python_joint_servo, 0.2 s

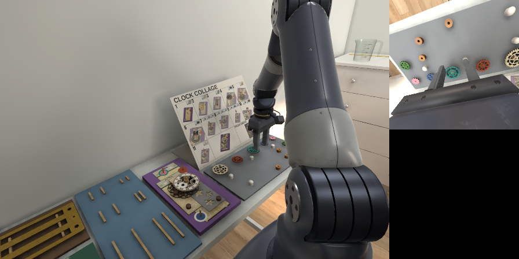R joints 43 48 82 0 51 -44, 418 -335 72, -1 0 -100, -2 100 0, 46. Torso joints 513. Base. Camera -15 310 537, 71 -54 -46, -63 -77 -7
arm.servo_j([0.752, 0.840, 1.424, -0.001, 0.884, -0.770])
arm.gripper.move(0.046)
torso.move(0.513)
base.move(0.000, 0.000, 0.000)

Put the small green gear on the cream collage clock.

arm.servo_j([0.836, 0.912, 1.302, -0.006, 0.930, -0.849])
